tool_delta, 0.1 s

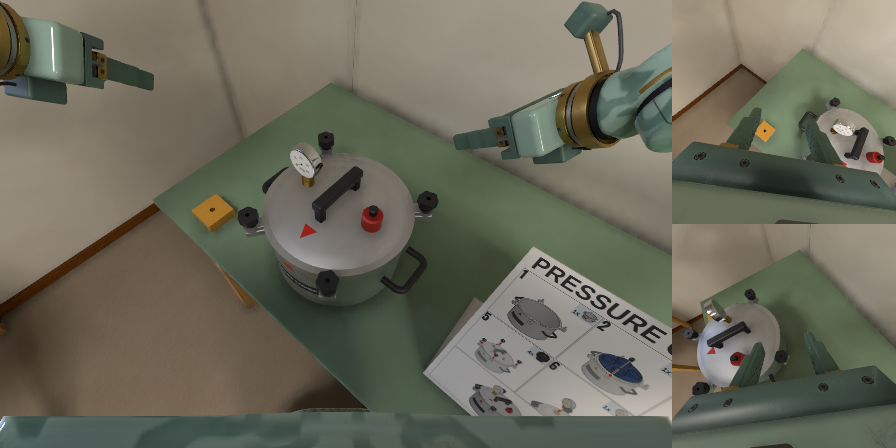R 200 287 344, -37 70 62, 86 0 51, 56. L -274 223 374, 18 68 71, 97 0 -25, 62. Base. Head 0 56. Camera 619, 0 83 56, 100 0 0

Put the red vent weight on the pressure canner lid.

R519542475487501512503 L500500500 B500500500 E500500
